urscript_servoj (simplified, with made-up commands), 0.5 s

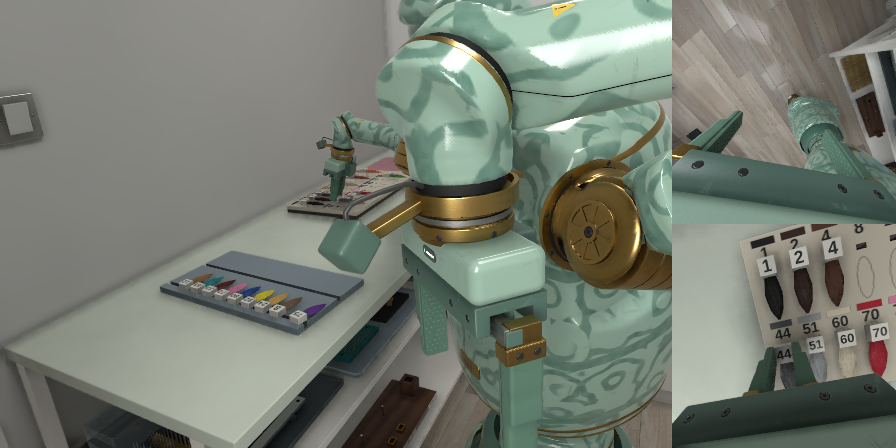R joints 128 121 -96 64 -134 99 -42, 160 -818 62, 18 -18 -97, -71 -71 0, 22. L joints 28 128 7 132 163 -98 67, 336 333 251, -4 0 -100, 1 -100 0, 110. Torso joints 195. Base. Camera 487 619 490, -20 -92 -33, -96 25 -10
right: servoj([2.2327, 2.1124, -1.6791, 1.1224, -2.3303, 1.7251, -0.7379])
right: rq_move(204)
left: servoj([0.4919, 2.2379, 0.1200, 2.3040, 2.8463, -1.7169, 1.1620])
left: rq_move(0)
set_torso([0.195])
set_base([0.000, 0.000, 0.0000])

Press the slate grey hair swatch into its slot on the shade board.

right: servoj([2.2396, 2.1171, -1.6974, 1.1276, -2.3315, 1.7099, -0.7283])
right: rq_move(255)
left: servoj([0.4902, 2.2371, 0.1200, 2.3046, 2.8445, -1.7158, 1.1622])
set_base([0.000, 0.000, -0.0003])
